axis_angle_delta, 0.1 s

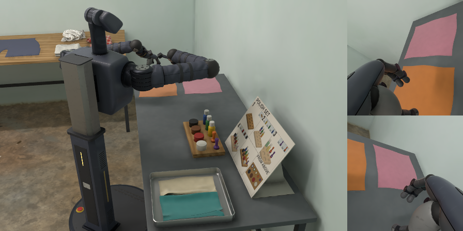R 564 -156 178, 8 -1 -100, 100 1 8, 50, tips 15 14 124, 24 79 125, 6 79 125, -10 41 66, -21 40 60. L 590 62 178, 8 -1 -100, -97 24 -8, 50, tips 15 -14 125, 24 -79 126, 6 -79 125, -10 -40 66, -21 -39 59. Base. Camera -1169 -1108 1070, 75 44 -50, 50 -87 -1

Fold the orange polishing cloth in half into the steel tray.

right position: 0.0 0.0 0.0; gripper: 5.0; index: 0.0 0.1 0.0; middle: 0.0 0.0 0.0; ring: 0.0 0.0 0.0; little: 0.0 0.0 -0.1
left position: 0.0 -0.1 0.0; rotation: 0.97 -0.10 0.22 0.1; gripper: 5.0; thumb: 0.0 0.0 0.0; index: 0.0 0.0 0.0; middle: 0.0 0.0 0.0; ring: 0.0 0.0 0.0; little: 0.0 0.0 -0.1
base: 0.0 0.0 4.7
